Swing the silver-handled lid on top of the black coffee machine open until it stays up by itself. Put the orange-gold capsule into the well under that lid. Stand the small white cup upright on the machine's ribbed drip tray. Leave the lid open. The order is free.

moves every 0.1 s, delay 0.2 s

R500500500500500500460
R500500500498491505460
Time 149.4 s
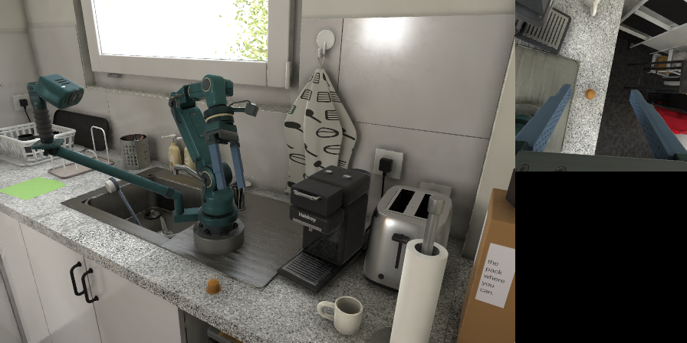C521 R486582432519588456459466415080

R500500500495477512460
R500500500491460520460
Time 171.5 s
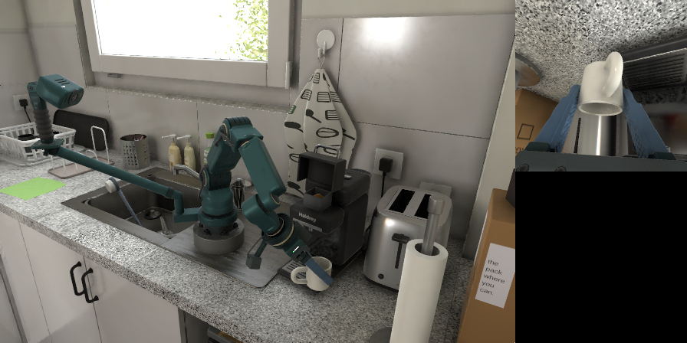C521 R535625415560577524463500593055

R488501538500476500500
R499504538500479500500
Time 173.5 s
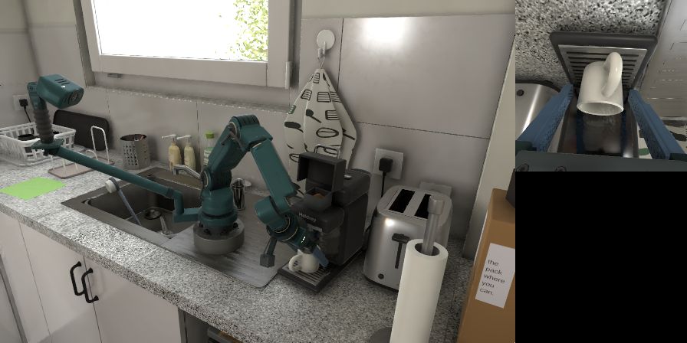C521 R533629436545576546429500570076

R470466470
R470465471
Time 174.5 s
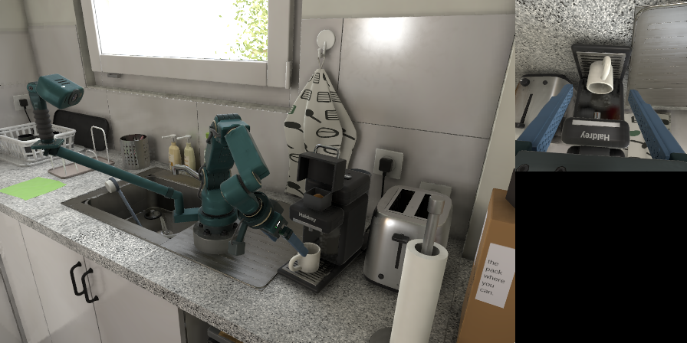C521 R518612421545576546429500570076

hold
hold
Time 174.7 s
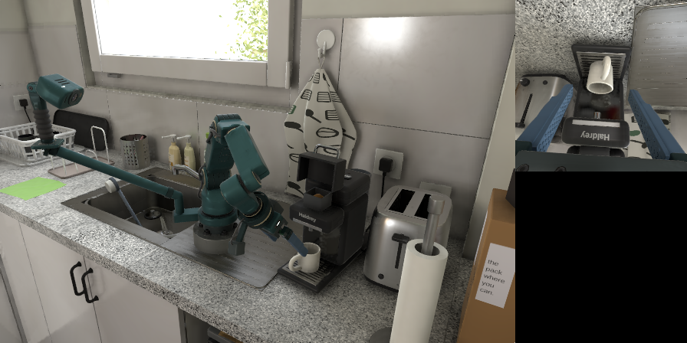C521 R518612421545576546429500570076

hold
hold
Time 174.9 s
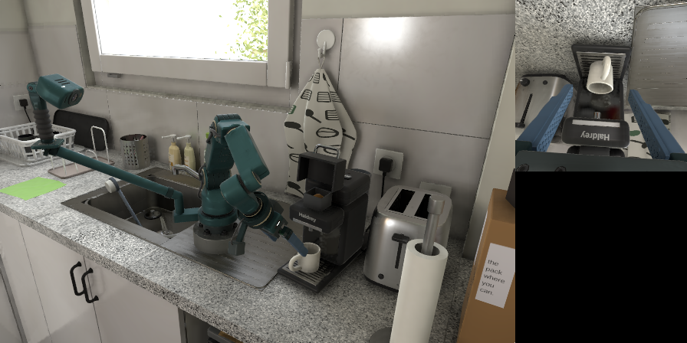C521 R518612421545576546429500570076

hold
hold
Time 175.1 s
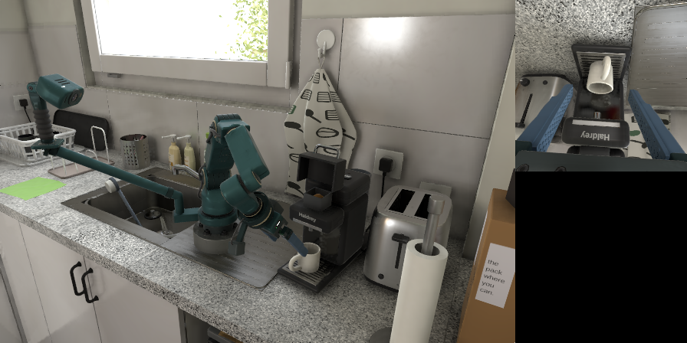C521 R518612421545576546429500570076

done
